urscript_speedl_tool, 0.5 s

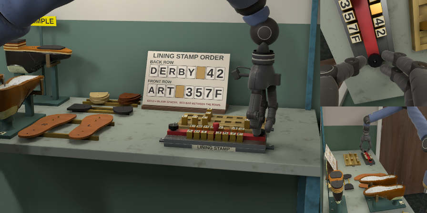R 274 431 1417, 0 100 0, 50 0 86, 28, tips 0 -26 176, 15 25 178, -15 25 178. Base. Camera 1294, 0 25 97, 100 1 0

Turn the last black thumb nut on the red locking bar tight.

speedl(in_tool([-0.004, 0.003, 0.002, 0.00, 0.01, -1.86]), a=5)
rq_move(208)
set_thumb([0.000, 0.000, 0.000])
set_index([0.000, 0.000, 0.000])
set_middle([0.000, 0.000, 0.000])
set_base([0.000, 0.000, 0.000])
